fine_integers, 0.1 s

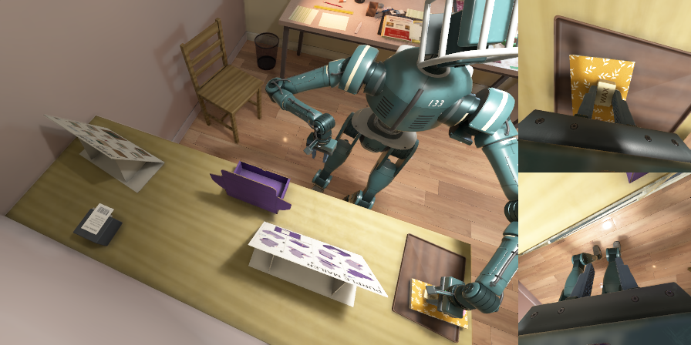R 296 -191 130, 1 15 -99, -1 -99 -15, 39. L 561 395 52, 1 -1 -100, -99 -11 -1, 29. Base. Camera 866 -125 1007, -38 -25 -89, -53 85 -2
29642,-19092,13017,-29895,163,-173,3910,56122,39529,5231,-23375,20964,-160,2912,0,0,0

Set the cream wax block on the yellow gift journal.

29734,-19038,12961,-29898,167,-146,3910,56075,39590,4537,-23389,20976,-143,4514,2,-2,-1
